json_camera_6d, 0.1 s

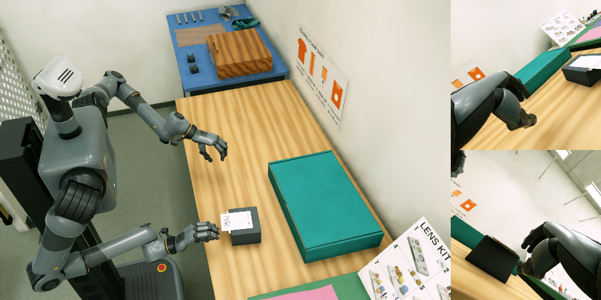R -45 304 1336, 93 16 33, 34 -72 -61, 29, tips 17 24 123, 26 70 124, 6 70 125, -15 71 121. L -38 33 1525, 37 79 49, -91 19 37, 39, tips 17 -19 124, 26 -75 124, 6 -75 124, -15 -75 121. Base. Camera 1214, -6 -72 -69
{"right": {"position": [-0.045, 0.304, 1.336], "rotation": [-0.143, -0.680, 0.720, 0.338, -0.717, -0.610], "gripper": 0.029, "thumb": [0.017, 0.024, 0.123], "index": [0.026, 0.070, 0.124], "middle": [0.006, 0.070, 0.125], "ring": [-0.015, 0.071, 0.121]}, "left": {"position": [-0.038, 0.033, 1.525], "rotation": [-0.203, 0.584, -0.786, -0.908, 0.188, 0.374], "gripper": 0.039, "thumb": [0.017, -0.019, 0.124], "index": [0.026, -0.075, 0.124], "middle": [0.006, -0.075, 0.124], "ring": [-0.015, -0.075, 0.121]}, "base": [0.000, 0.000, 0.000]}

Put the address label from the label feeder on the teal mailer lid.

{"right": {"position": [-0.042, 0.282, 1.363], "rotation": [-0.114, -0.682, 0.723, 0.252, -0.723, -0.643], "gripper": 0.028, "thumb": [0.017, 0.024, 0.123], "index": [0.026, 0.069, 0.125], "middle": [0.006, 0.070, 0.125], "ring": [-0.015, 0.070, 0.121]}, "left": {"position": [-0.038, 0.033, 1.525], "rotation": [-0.203, 0.584, -0.786, -0.908, 0.188, 0.374], "gripper": 0.040, "thumb": [0.017, -0.018, 0.124], "index": [0.026, -0.075, 0.124], "middle": [0.006, -0.074, 0.124], "ring": [-0.015, -0.075, 0.121]}, "base": [0.000, 0.000, 0.000]}
